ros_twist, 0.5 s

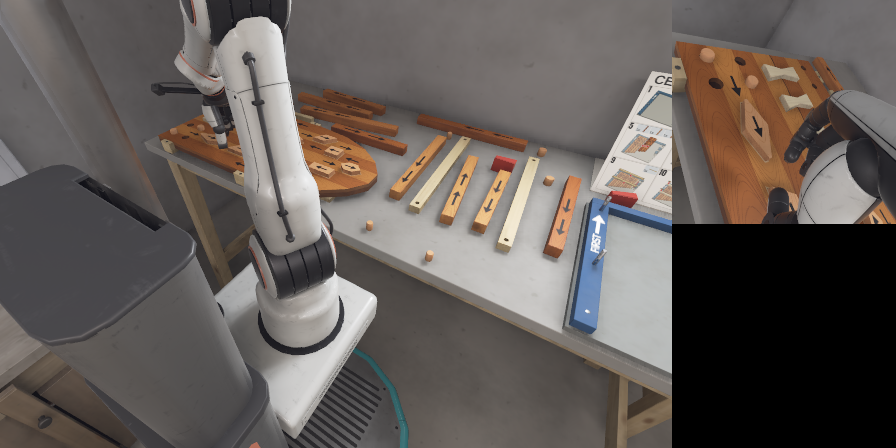R 352 493 924, 1 1 -100, 76 65 1, 19, tips 24 38 155, 24 95 156, 9 62 105, -14 57 94, -30 56 84. Base. Camera -196 -256 1409, 60 41 -69, 55 -83 -1

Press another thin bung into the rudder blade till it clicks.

twist: {linear: {x: 0.002, y: -0.201, z: -0.002}, angular: {x: -0.01, y: -0.01, z: 0.37}}
gripper: {position: 0.019}
thumb: {thumb_x: 0.000, thumb_y: 0.000, thumb_z: 0.000}
index: {index_x: 0.000, index_y: 0.000, index_z: 0.000}
middle: {middle_x: 0.000, middle_y: 0.000, middle_z: 0.000}
ring: {ring_x: 0.000, ring_y: 0.000, ring_z: 0.000}
little: {little_x: 0.000, little_y: 0.000, little_z: 0.000}
cmd_vel: {linear: {x: 0.000, y: 0.000}, angular: {z: 0.000}}
